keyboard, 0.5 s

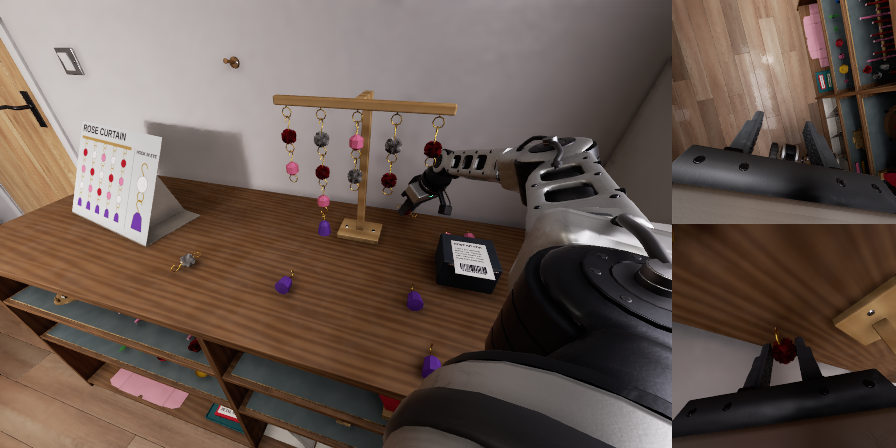R 217 420 696, -27 87 42, -84 0 -54, 31. L -411 319 -38, -25 94 23, 67 0 74, 56. Base. Head -47 34. Camera 1250, 0 56 83, 100 0 0

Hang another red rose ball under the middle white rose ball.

R> a24 r26 s103 i4 q2 j3 x3
